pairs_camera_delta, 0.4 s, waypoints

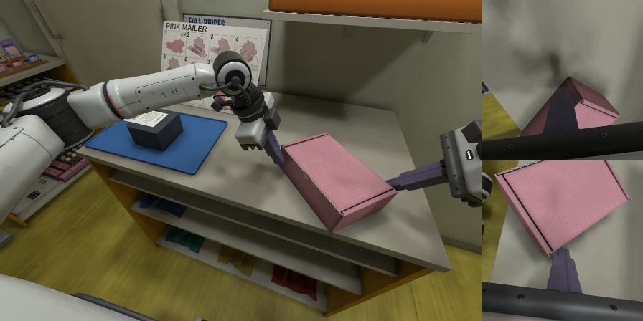R 341 60 447, -31 38 87, 33 -82 47, 0. L 100 -4 519, 45 58 68, 33 -81 48, 0. Base. Head 16 45. Camera 1218, 0 -71 -71

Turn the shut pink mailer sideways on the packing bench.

R: position x=-36 y=+29 z=-29 rotation rx=-0.2 ry=-0.1 rz=+0.0 | L: position x=+40 y=-33 z=+32 rotation rx=+0.4 ry=+0.0 rz=-0.2 grip=+1 | head pan=-0.1 tilt=+0.0
